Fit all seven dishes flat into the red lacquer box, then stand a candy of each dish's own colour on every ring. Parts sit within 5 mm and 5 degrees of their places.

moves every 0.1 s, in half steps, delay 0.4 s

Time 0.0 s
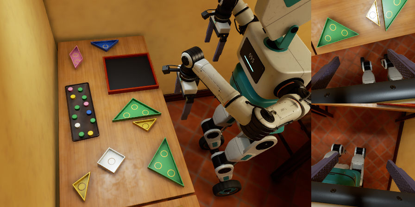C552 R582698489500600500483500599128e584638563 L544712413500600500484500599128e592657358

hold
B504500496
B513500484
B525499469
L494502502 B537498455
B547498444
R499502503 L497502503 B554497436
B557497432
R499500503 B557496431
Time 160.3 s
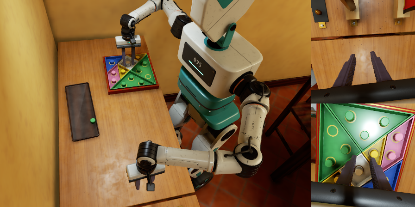C552 R479757513503599490403500476037e520691582 L510748339500600500405500468040e584675335

R458496396487500499500
R458500396487502499500
R459502398489502498500e433470425
R456502397489500498500e441470424
R456506397487500501500
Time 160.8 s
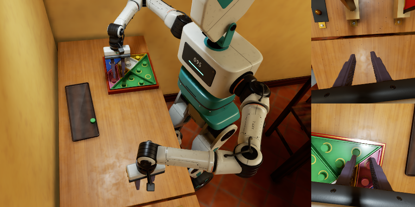C552 R468755485505598481403500476037e494680567 L510748339500600500405500468040e584675335

R457510399487500501500
R459512398489500498500
R457514399489500498500
R457514399487500501500
R459516404487500501500
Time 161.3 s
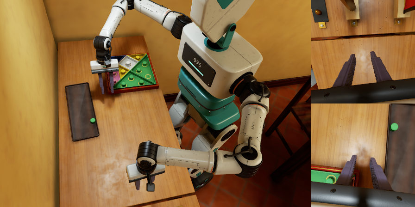C552 R458756459507596472403500476037e480674549 L510748339500600500405500468040e584675335

R463518416489500500500
R473520442
R483520468496500501500
R491512488
hold
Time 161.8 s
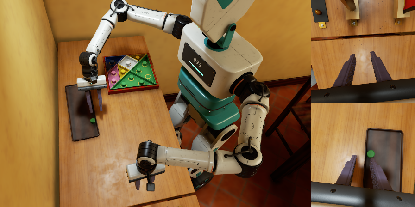C552 R446761430510592463403501476037e469678521 L510748339500600500405500468040e584675335

R498502501
R498502501
R498504501
R498512501
R499522503498502501500
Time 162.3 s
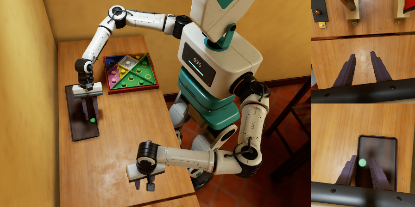C552 R444763426510592461403500476037e469680517 L510748339500600500405500468040e584675335

R501528502
R500526500500500500500
R500514500
R500504500
R500500500
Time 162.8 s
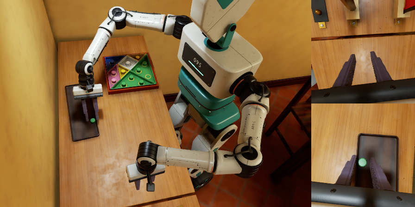C552 R444768426509591460403499477037e469682517 L510748339500600500405500468040e584675335

R500500500500500500464
hold
hold
hold
hold
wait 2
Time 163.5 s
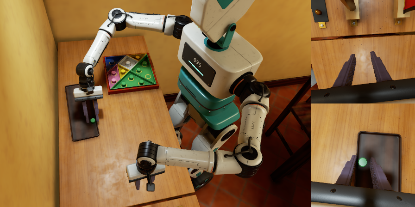C552 R444770426509591461403500476029e469683516 L510748339500600500405500468040e584675335

hold
R500486500
R501468502
R507446508500496500500
R516432520500488500500
R536438544499474498500e509468546
R556456567501464497500e513480561
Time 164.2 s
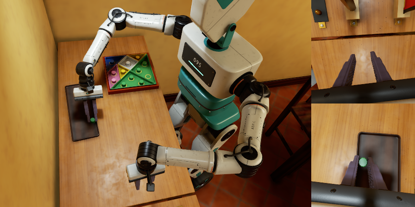C552 R444766426509591461403499476024e469681517 L510748339500600500405500468040e584675335

R567474579502458499500e518490568
R571484584500454500500
R573488585501452497500
R572488586501452497500
R572492586501452497500
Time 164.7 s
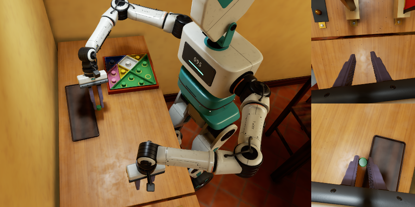C552 R455752440518592464412499452024e472675531 L510748339500600500405500468040e584675335

R572494588501452497500
R572496588501452497500
R570500589502452499500
R570504589502452499500
R569508589502452499500
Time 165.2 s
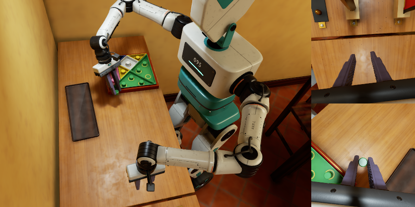C552 R475749463532592476441499419024e480677549 L510748339500600500405500468040e584675335

R569512589501452497500
R568516587501452497500
R568518587502454499500
R565520586502456499500
R555528575502460499500
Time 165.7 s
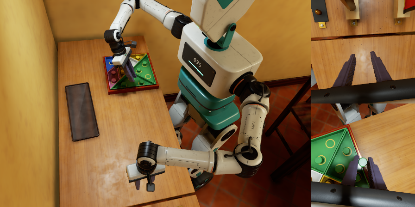C552 R492750485539592490478499402024e488679561 L510748339500600500405500468040e584675335

R542538559502468499500
R526544533502482499500
R509544512
R501536502
R500526500
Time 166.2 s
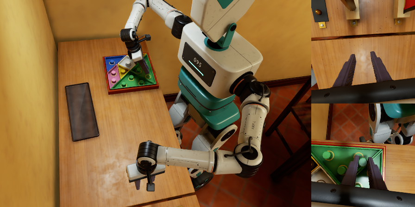C552 R510758509539592508521500402024e504684574 L510748339500600500405500468040e584675335

R499516498
R500508500500500500510
R500502500500500500506
hold
hold
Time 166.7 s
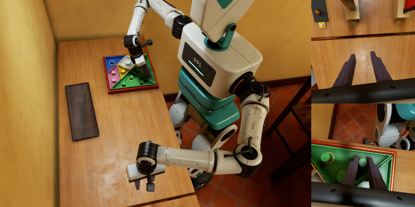C552 R512766510539591510524500403024e503684574 L510748339500600500405500468040e584675335

hold
hold
hold
hold
R498486501
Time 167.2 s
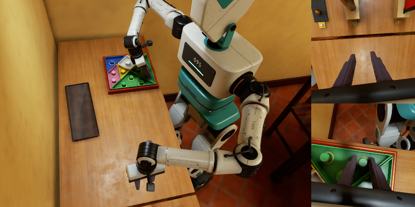C552 R512767510539591510524500403030e503684573 L510748339500600500405500468040e584675335

R494472500498500501531
R468464501499500503500
R438464505498500507500
R412470506498500511500
R400474506497500514500
R393476507497498514500
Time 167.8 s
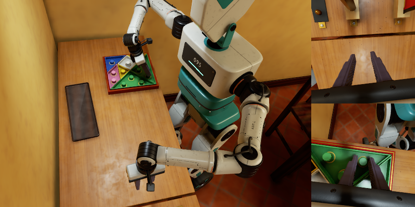C552 R508762510538592509524500403030e504684574 L510748339500600500405500468040e584675335

R391478507497500514500
R393478507497500514500
R393478507499500513500
R395478506497500514500
R396478508498500516500e475484480 Le501500502
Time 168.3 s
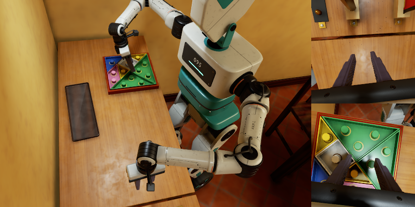C552 R484755512528596506524499403061e502683573 L510748339500600500405500468040e584675335

R396478508498500516500e475482475
R397478505498500516500e472486472
R398480507497500514500e471488470
R398478507497500514500e471484468
R402478508499500515500
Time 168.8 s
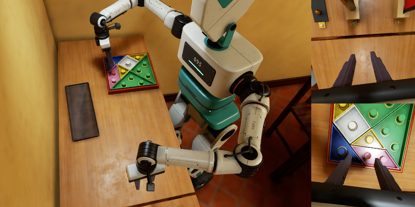C552 R452748514515599503524499403061e494680567 L510748339500600500405500468040e584675335

R410480507499500513500
R432486502498500511500
R456492502
R479496502
hold
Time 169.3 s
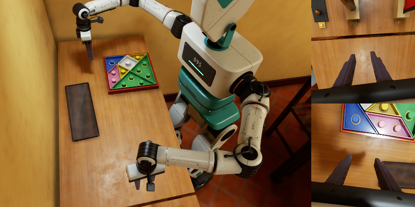C552 R425741516504600500524499403061e486676557 L510748339500600500405500468040e585676335

hold
hold
hold
hold
hold
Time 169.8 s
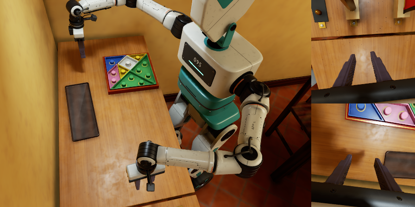C552 R419740516501600500524500403061e484675555 L510748339500600500405500468040e584676335

hold
hold
hold
hold
hold
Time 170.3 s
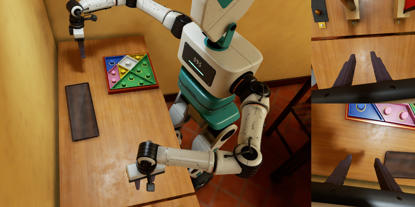C552 R419740516500600500524500403061e484675555 L510748339500600500405500468040e584676335

hold
hold
hold
hold
hold
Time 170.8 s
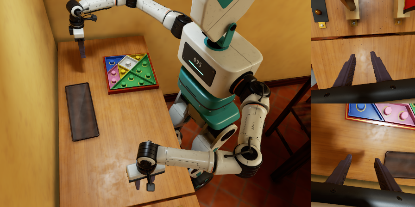C552 R419740516500600500524500403061e484675555 L510748339500600500405500468040e584676335

done
